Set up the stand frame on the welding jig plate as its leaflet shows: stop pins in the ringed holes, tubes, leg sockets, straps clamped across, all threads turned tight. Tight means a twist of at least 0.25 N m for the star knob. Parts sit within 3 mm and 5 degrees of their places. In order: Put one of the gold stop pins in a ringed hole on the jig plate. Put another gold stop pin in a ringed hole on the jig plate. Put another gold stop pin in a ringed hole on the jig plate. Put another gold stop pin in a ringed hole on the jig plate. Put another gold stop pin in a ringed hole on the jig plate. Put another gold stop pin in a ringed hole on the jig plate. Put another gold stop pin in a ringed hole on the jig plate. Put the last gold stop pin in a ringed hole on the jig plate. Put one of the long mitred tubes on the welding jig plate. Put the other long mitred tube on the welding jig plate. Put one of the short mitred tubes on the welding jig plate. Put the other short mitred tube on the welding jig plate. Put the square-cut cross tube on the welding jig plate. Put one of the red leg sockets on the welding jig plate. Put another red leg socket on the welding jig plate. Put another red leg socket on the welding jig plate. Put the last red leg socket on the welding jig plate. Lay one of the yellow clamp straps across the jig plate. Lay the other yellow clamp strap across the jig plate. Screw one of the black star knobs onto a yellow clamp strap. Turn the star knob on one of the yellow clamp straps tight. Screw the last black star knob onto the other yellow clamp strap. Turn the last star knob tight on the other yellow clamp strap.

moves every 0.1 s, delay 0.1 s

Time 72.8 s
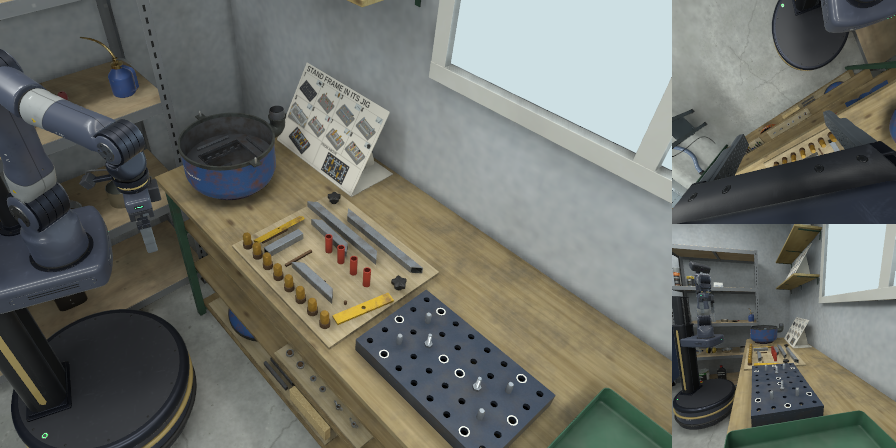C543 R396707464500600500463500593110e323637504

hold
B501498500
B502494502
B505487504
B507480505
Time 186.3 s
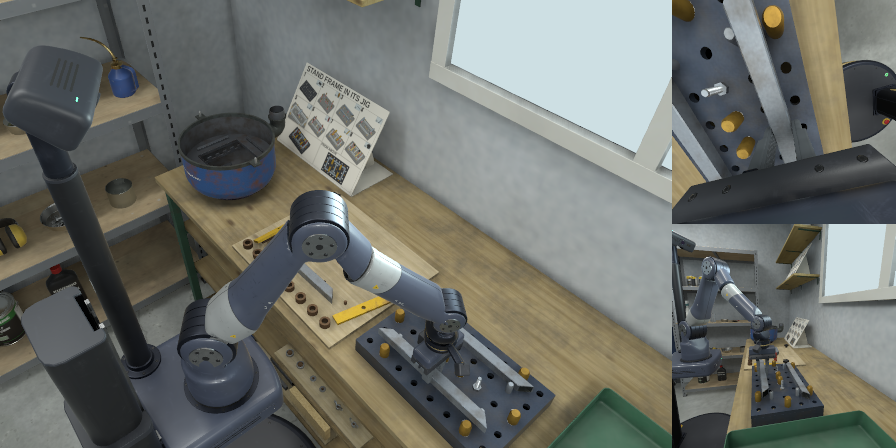C543 R552773416500600500423500437024e491656414

R500510500
R499509499
R499509499
R499505499
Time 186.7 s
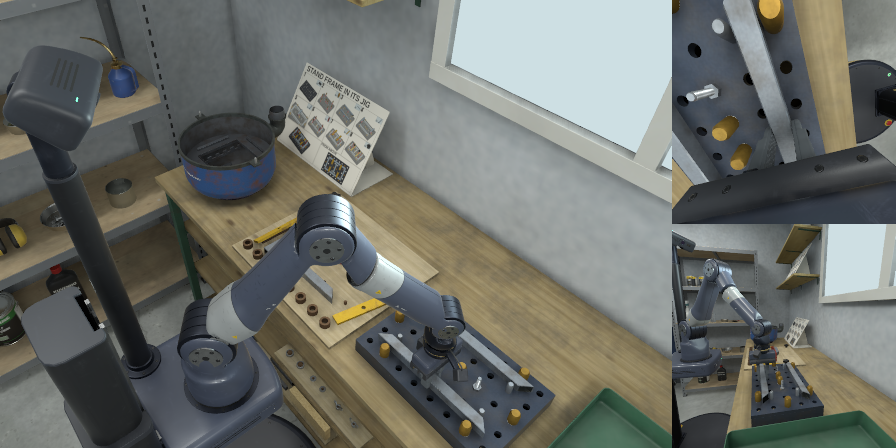C543 R552778416500600500423500437024e494658414

R498501499
R498499499
R498499499
hold
hold
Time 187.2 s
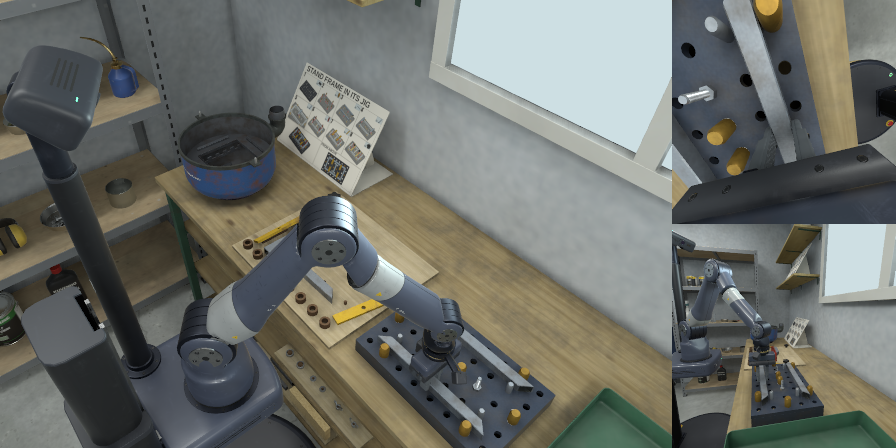C543 R552779415500600500422501437024e494658414

R499501500500500500514
hold
hold
hold
hold
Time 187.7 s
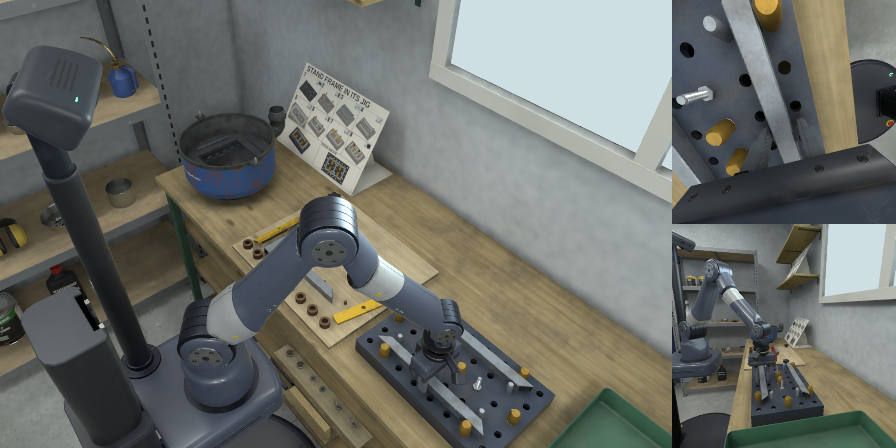C543 R552779415500600500422501437038e495658414

hold
R499487501
R497476505
R491474517
R484479531
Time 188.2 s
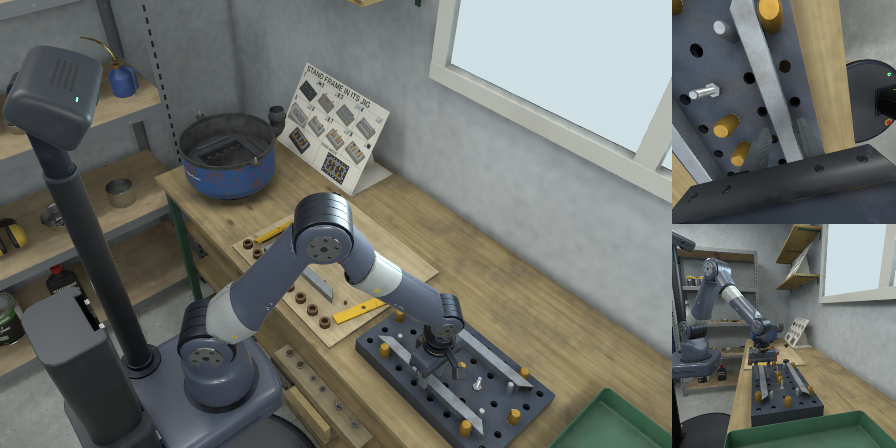C543 R551773417501600500422501437038e489654415

R480485542
R477492547
R476496550
R477498549
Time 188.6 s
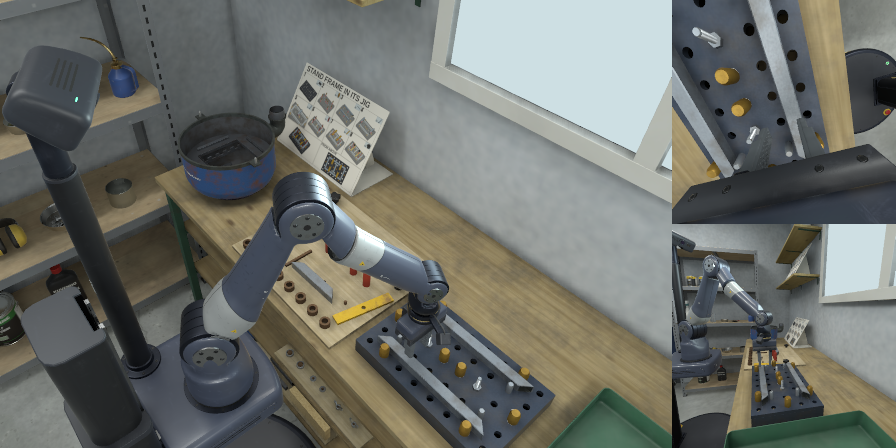C543 R542767436501600500422500437038e482650424

R477500549
R476500550500501500500
R476499549
R477499549
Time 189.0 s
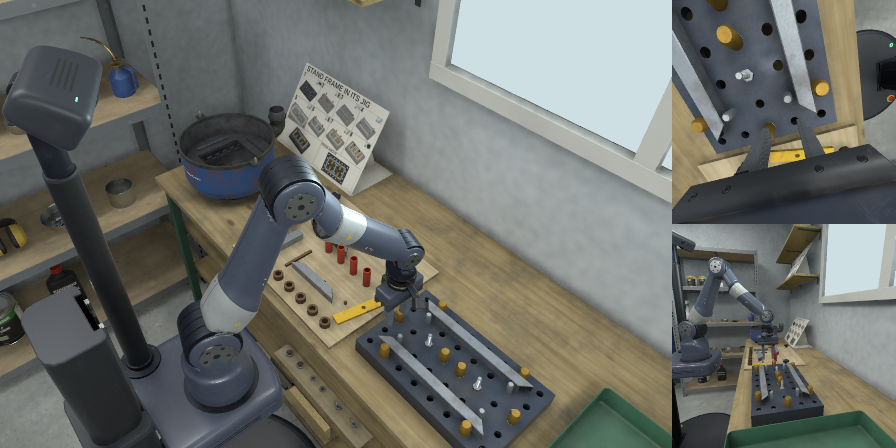C543 R532767458501600499422500438038e477649434

R477500548
R477500549501501501500
R477499549
R477500549
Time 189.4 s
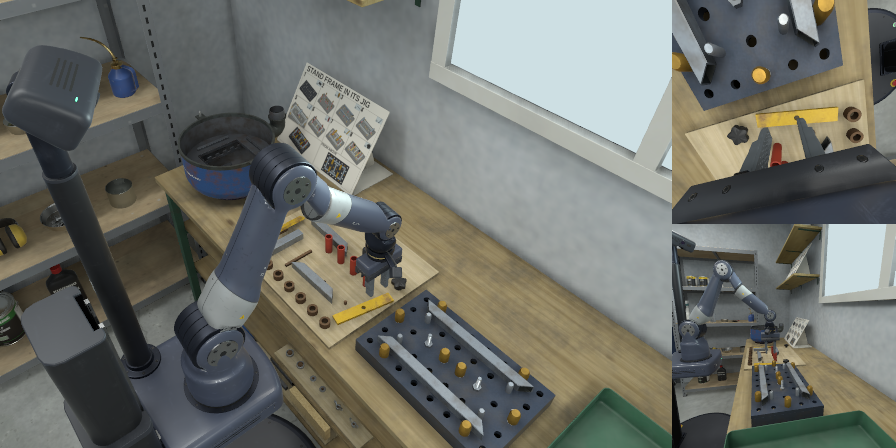C543 R522767480500600500421500438038e473651444

R477500548
R477500549
R477499548
R477499548501501500500
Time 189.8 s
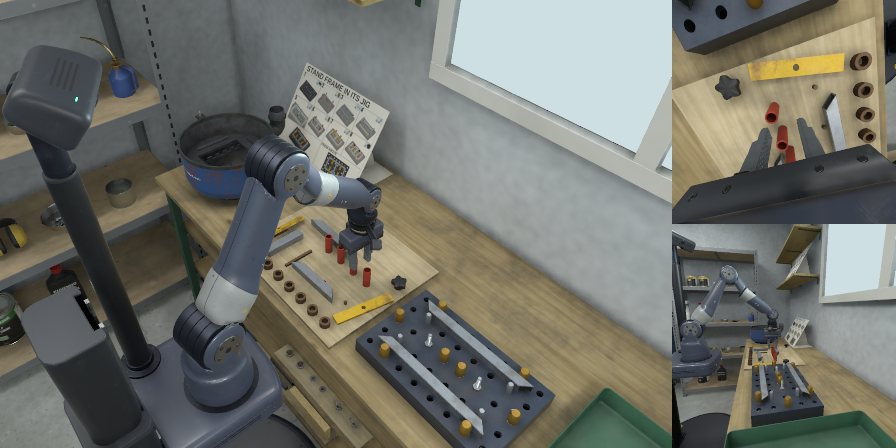C543 R512767502500600500421500438038e469655455

R477500548
R477501549
R477502547
R477503547
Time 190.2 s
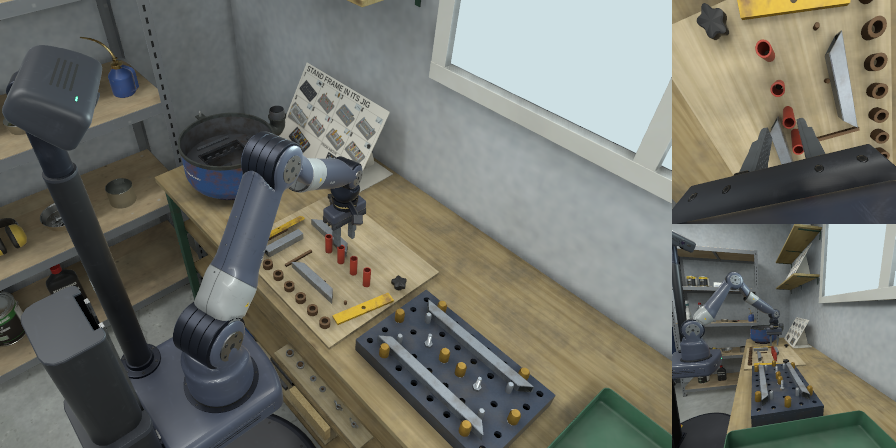C543 R502767524500600500421500439038e466661466

R478506547
R480510543
R485514531
R491514518
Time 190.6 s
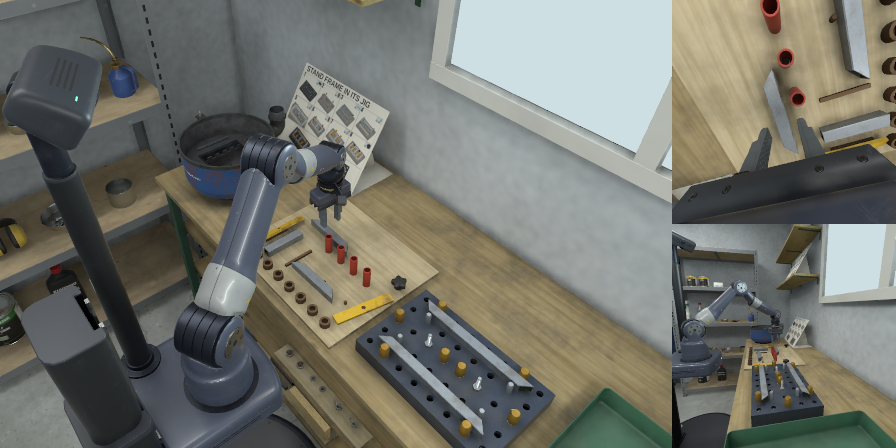C543 R492771544500600500421500439038e463671478

R496508507
R499502501
hold
hold
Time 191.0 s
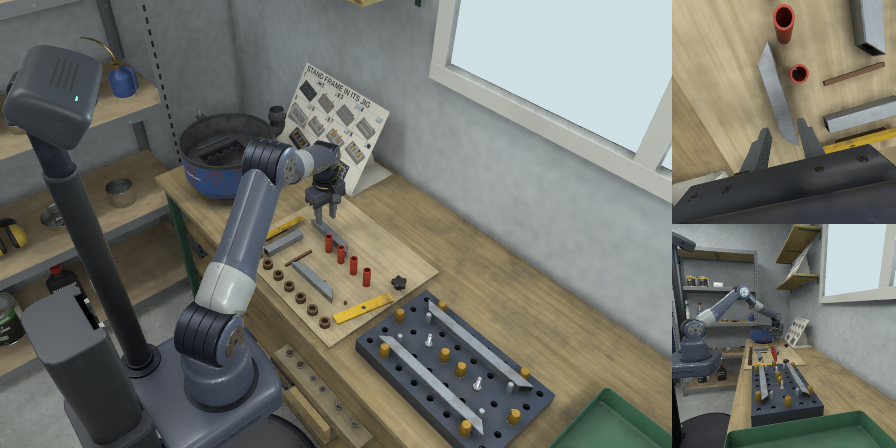C543 R491775547500600500421500439038e463673480

hold
hold
R501498497
hold
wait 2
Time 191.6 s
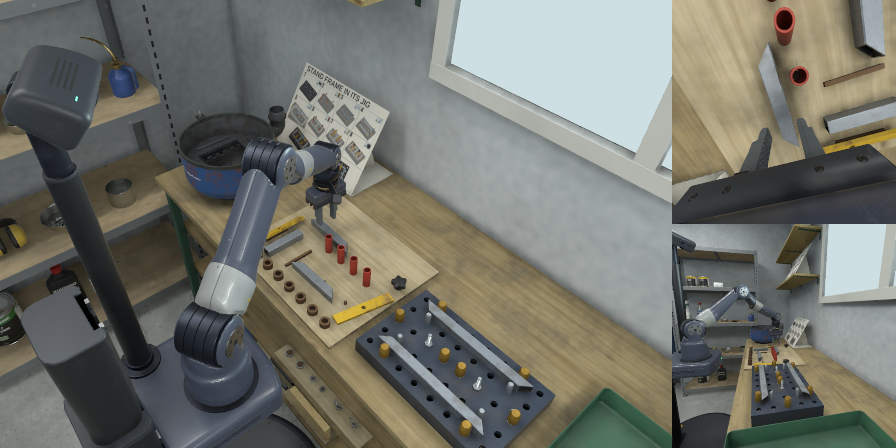C543 R491774547500600500421500439038e463673479

R500508498500501500500
R500518498
R501522498
R501521498
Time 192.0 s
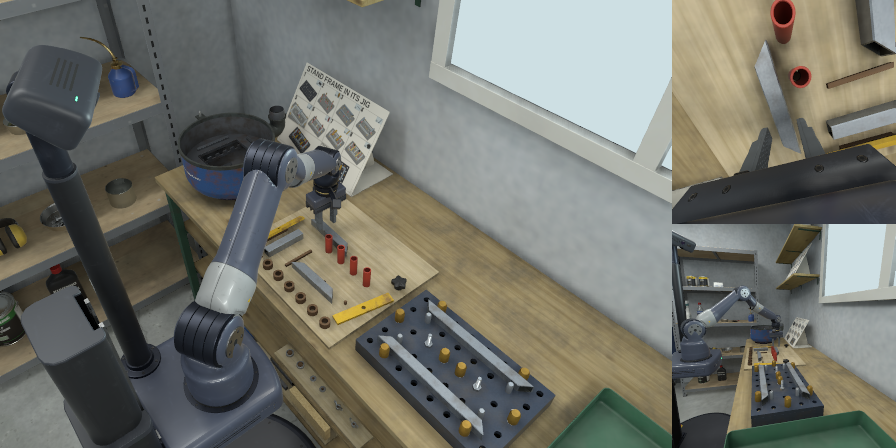C543 R491781546500600500420500440038e464676481

R501517499
R500512499
hold
hold
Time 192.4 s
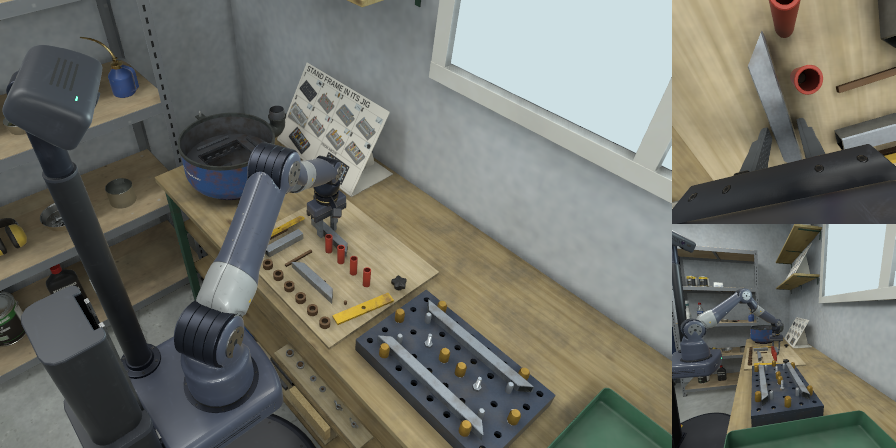C543 R492787546500600500420500440038e465679483

R500499499
hold
R500499499500500500461
hold
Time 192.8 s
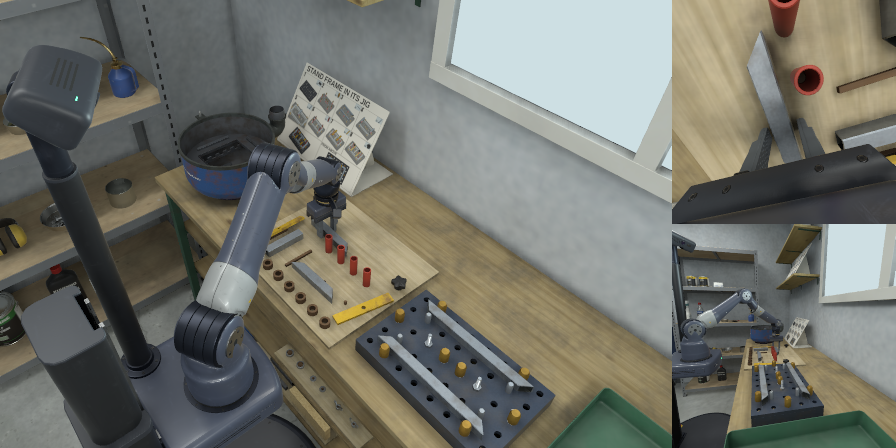C543 R492787546500600500420500440036e465679483

hold
hold
hold
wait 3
R500485499
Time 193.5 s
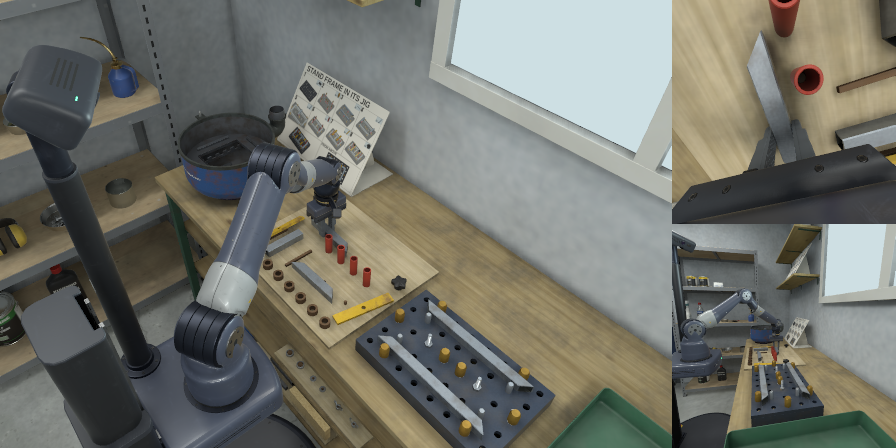C543 R492787546500600500420500440024e465679483

R501471497
R505460491
R511457482500502500500
R519464471500507500500
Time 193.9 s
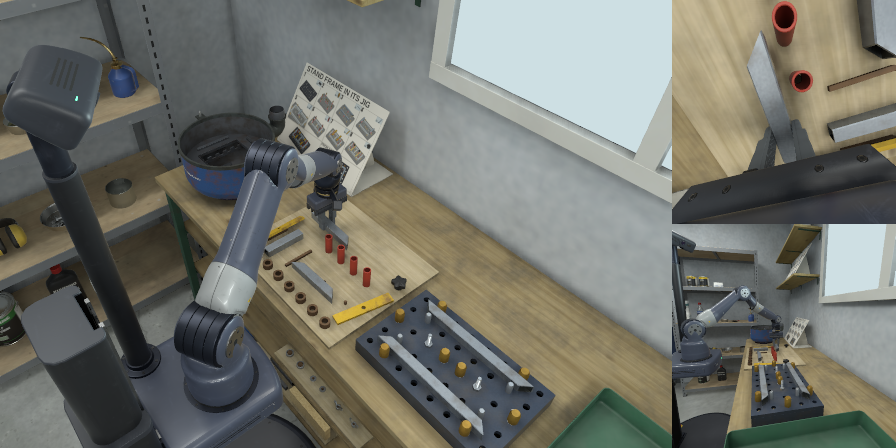C543 R493774544500600500420500440024e464670476

R524477463500512500500
R524487463500516500500
R521492466500518500500
R519497469499518500500
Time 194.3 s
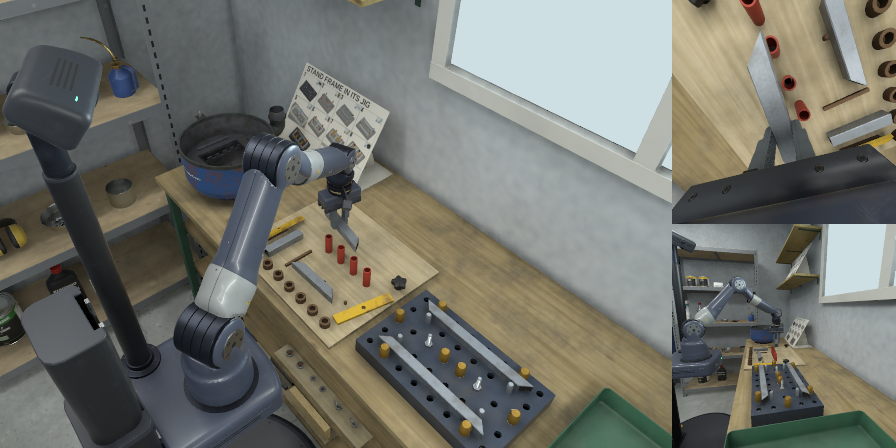C543 R503766529500600501410500457024e467661466

R520498469499519500500
R520499469500519500500
R520498469500519500500
R519498469499519500500
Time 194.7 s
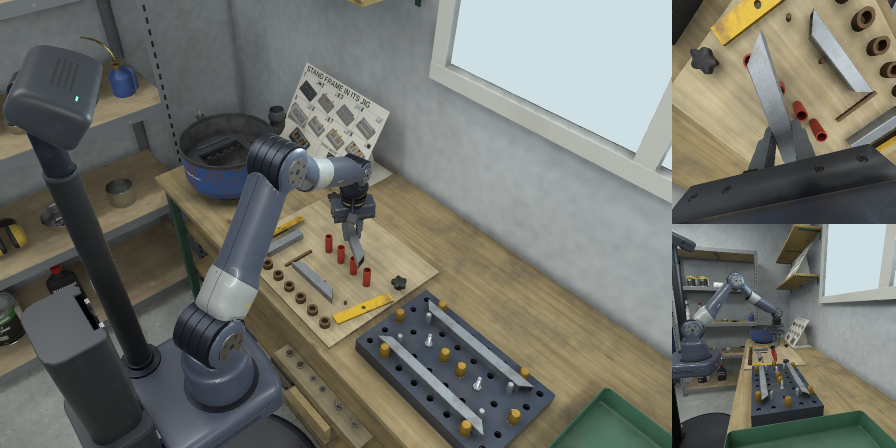C543 R511765516500600501401500485024e471658459

R519499469499518500500
R519499469500518500500
R519498470500519500500
R519498470500519500500
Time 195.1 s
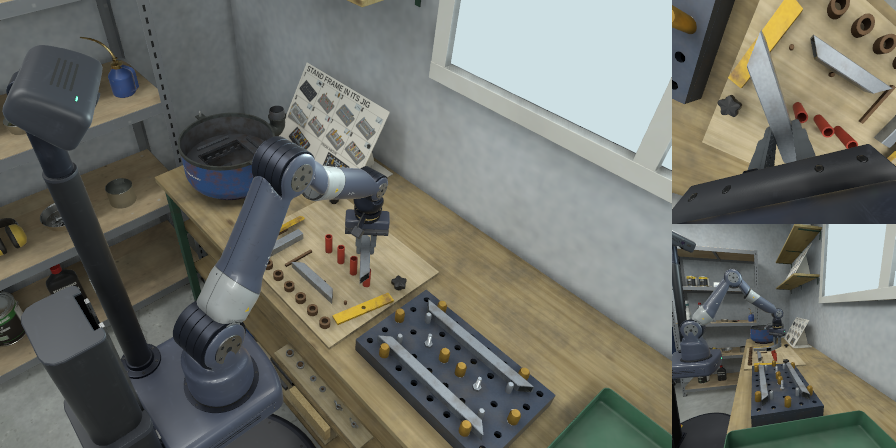C543 R520765503499600501401499513024e474656453

R520499469499518499500
R520499469499518500500
R519499470500518500500
R519499469500519500500
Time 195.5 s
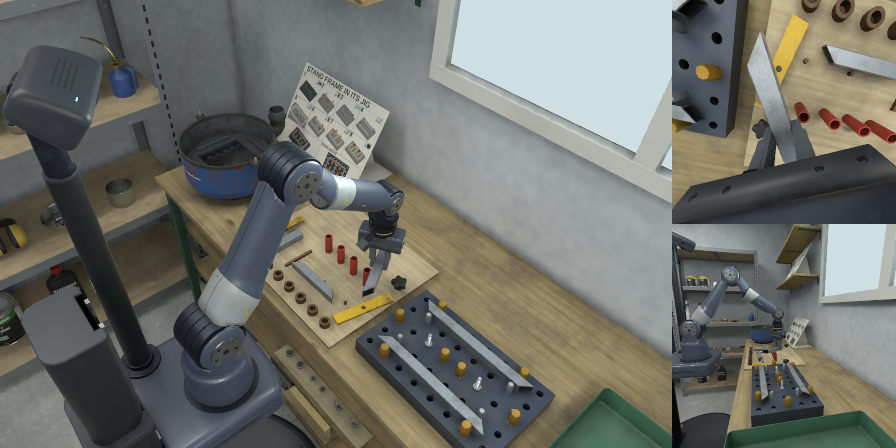C543 R529765490499600500409499541024e478655446

R519499470499519500500
R520499469499519500500
R520500468500518500500
R522501464500516500500
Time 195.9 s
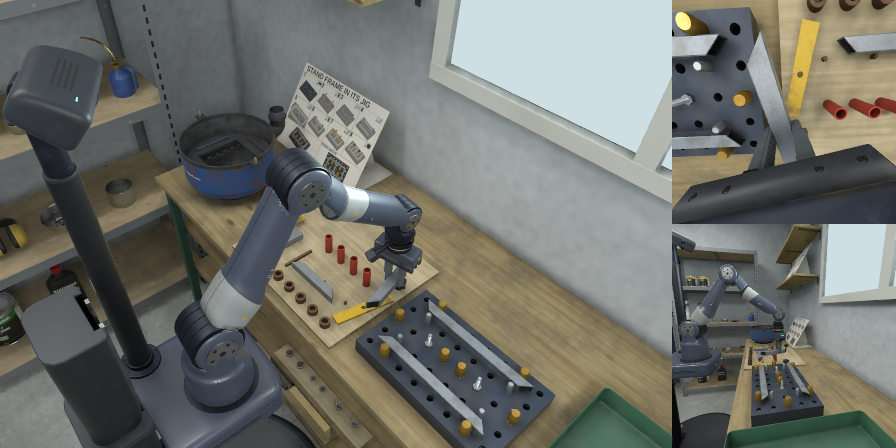C543 R538766476499600500424499565024e482655440

R523502463499513500500
R520503469499509500500
R513504479
R506502489500501499500
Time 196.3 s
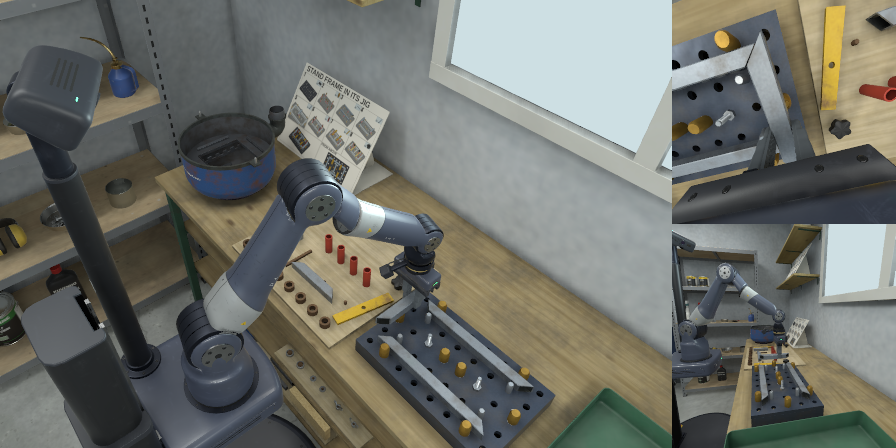C543 R547767462499600500437499577024e487656435

hold
hold
hold
hold
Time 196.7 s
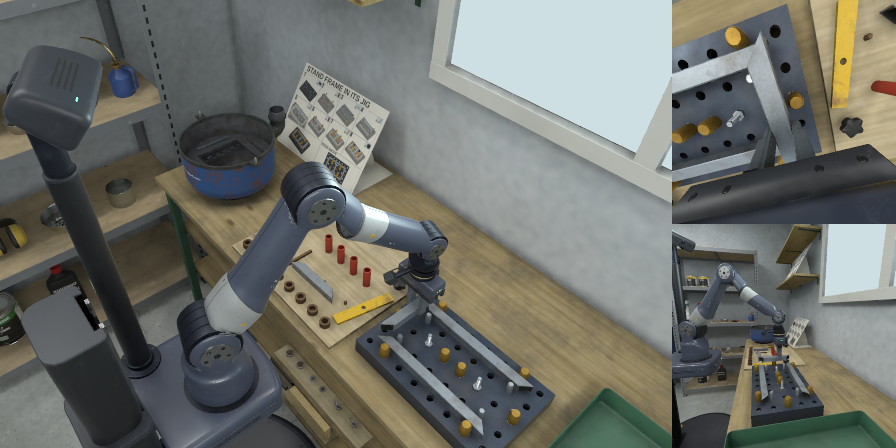C543 R548768460500600500437500578024e487656435

hold
R499499501
hold
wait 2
R499505499
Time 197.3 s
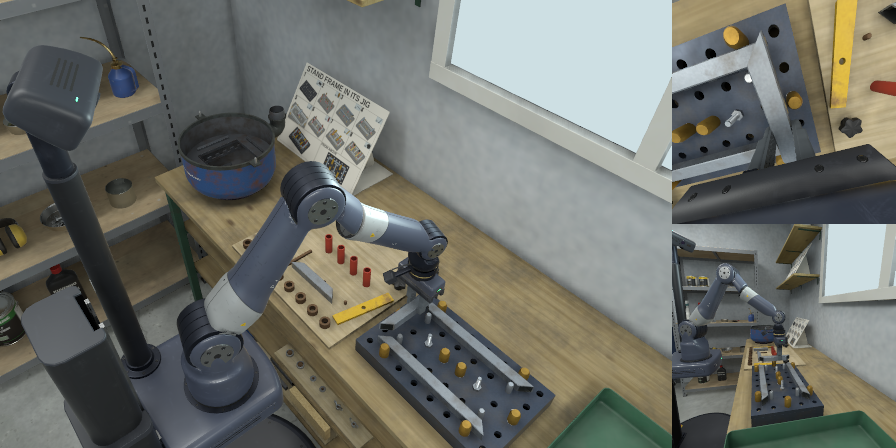C543 R548768461500600500437500578024e487656435

R499511499
R499513499
R499512499
R499511499
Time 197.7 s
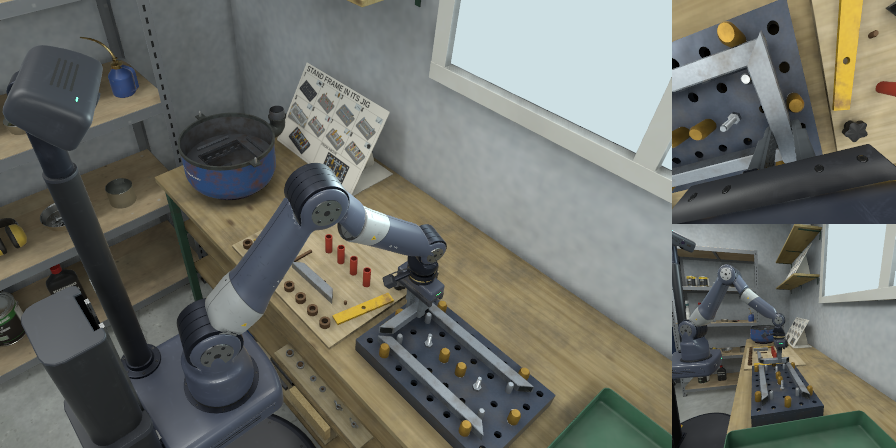C543 R548773461500600500437500578024e490659436

R499510499
R499510500
R500510500
R500506500
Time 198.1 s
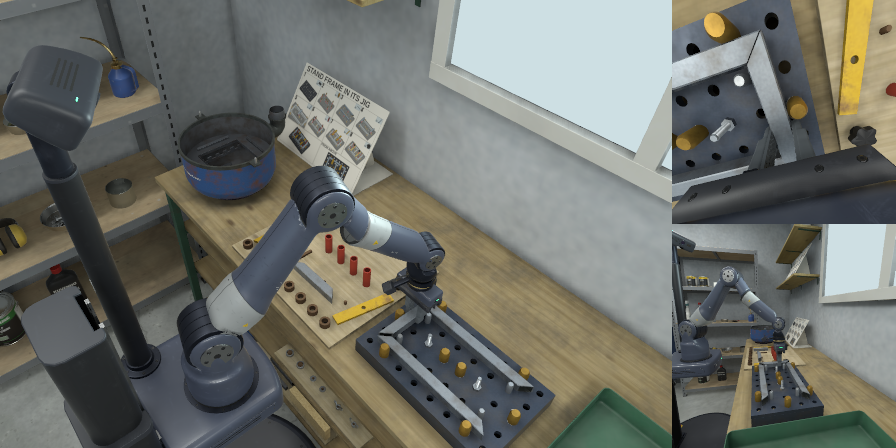C543 R548779461500600500437500578024e492661437

R499501499
hold
hold
R499501499500500500515
hold
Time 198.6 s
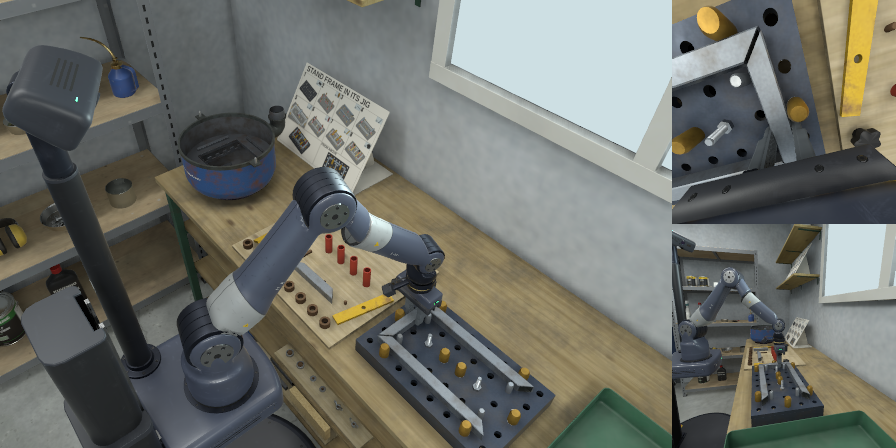C543 R548779461500600500437500578024e492661437

hold
R500499500
hold
hold
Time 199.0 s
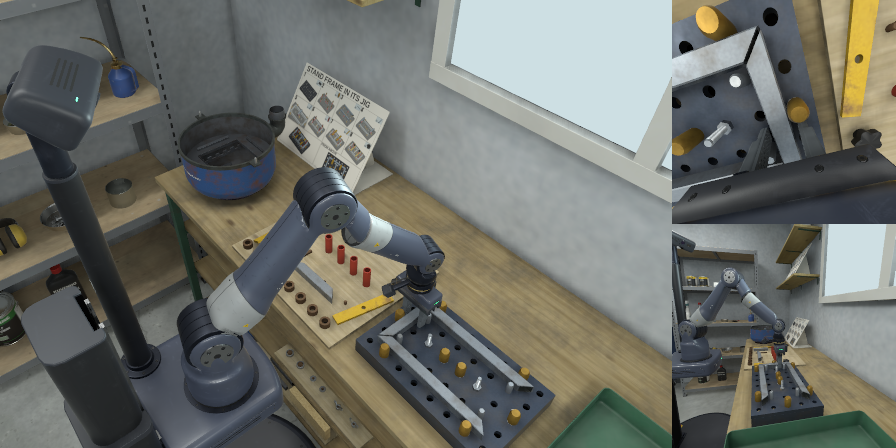C543 R548779461500600500437500578039e493661437

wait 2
R499486499
R499472500
R497465501
R492466504500501500500
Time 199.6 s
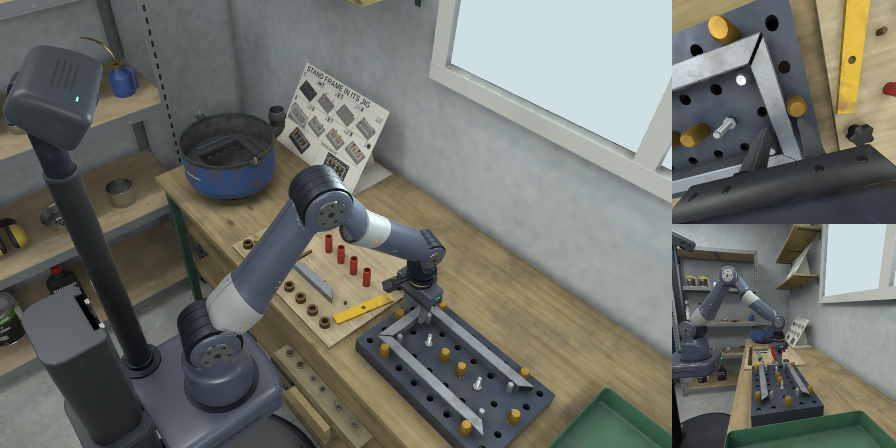C543 R547771461500600500437500578039e488657435

R478475512500507500500
R465486521500514500500
R459494525500523500500
R457497526500530500500
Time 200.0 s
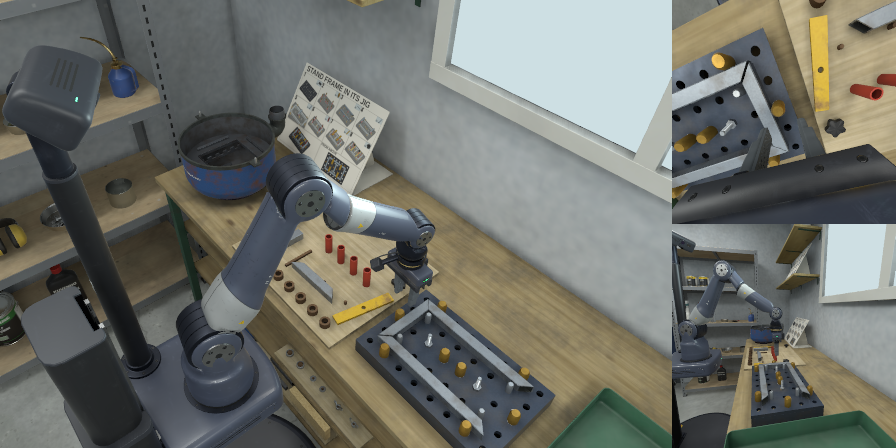C543 R534762469500600500454500589039e477650437

R457499525500533501500
R457500525501534501500
R457500526501534500500
R457499525500534500500
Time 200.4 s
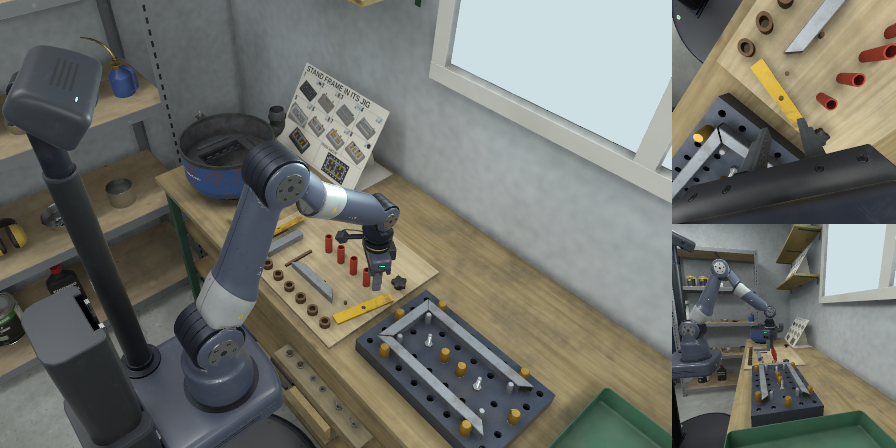C543 R517762479500600500497500600039e468647440

R458501525500534500500
R458502525501534500500
R457504525501534501500
R458507525501532501500
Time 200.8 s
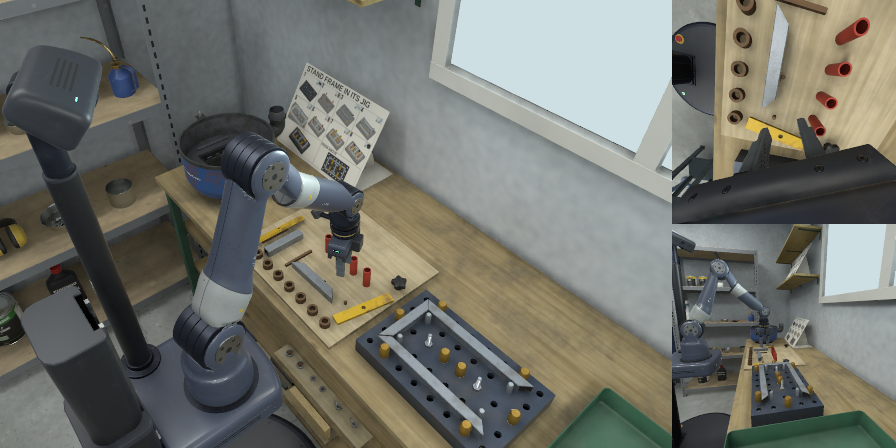C543 R499763491500600500547500588039e460646444

R458514525500527500500
R461520523500520500500
R473523516501511501500
R487521507
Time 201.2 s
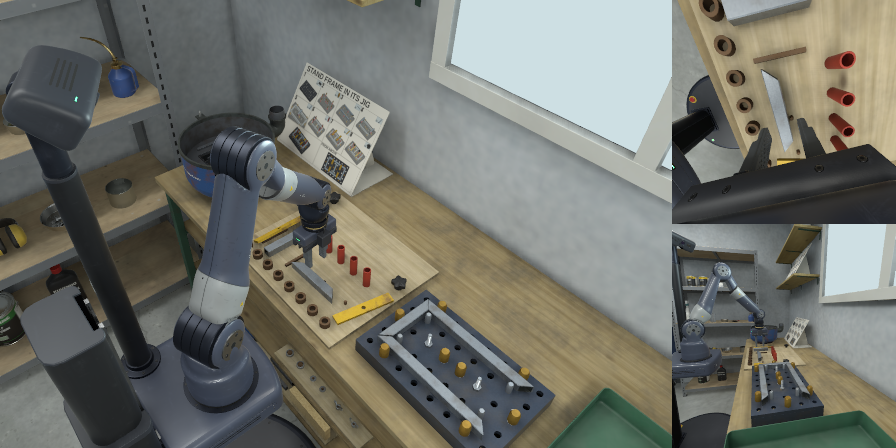C543 R482770502500600500575500566039e456649453

R495513502
hold
hold
hold
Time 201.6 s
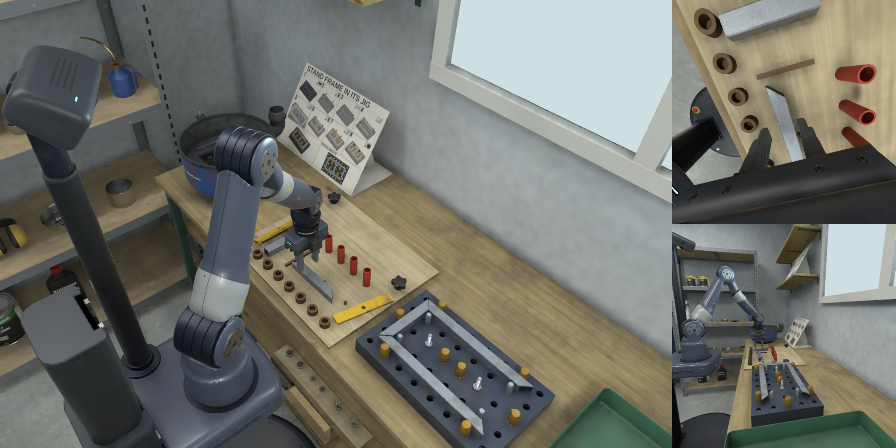C543 R479775503500600501576500565039e456650455

hold
hold
R501500499
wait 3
R500509499
R500518499
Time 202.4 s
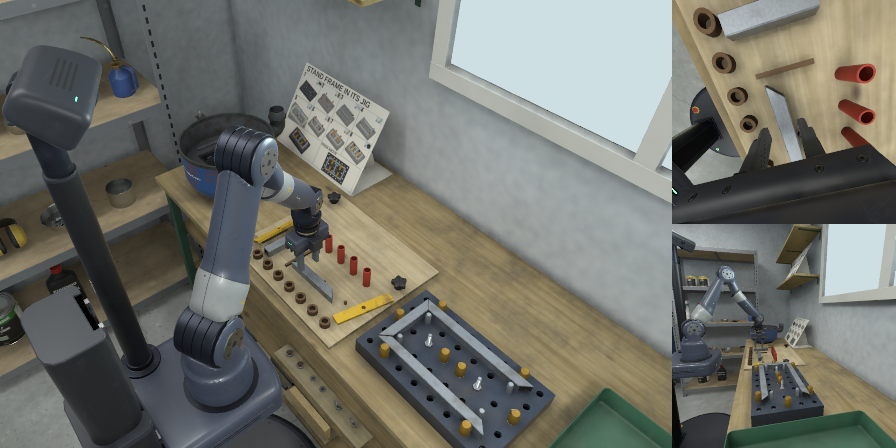C543 R480778503499600500576500565039e457651456

R501522499
R501522499500501499500
R500518500
R499512500500500500500
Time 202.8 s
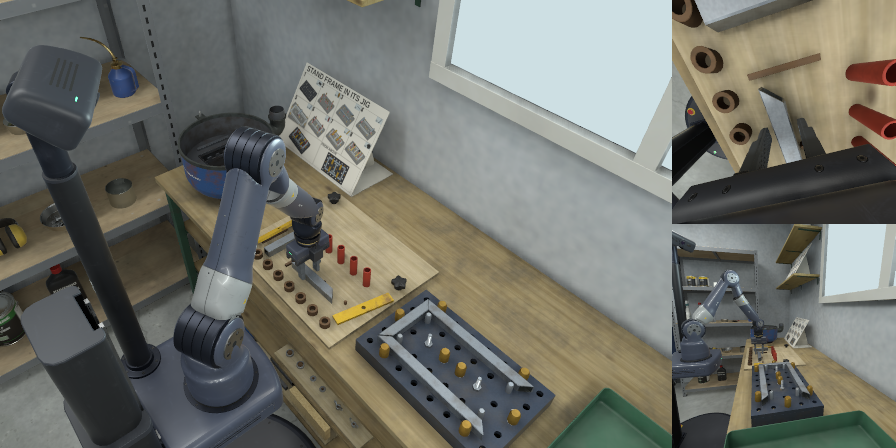C543 R480786503500600500576500565039e460656462

R500506499
hold
hold
hold
R500499499500500500461
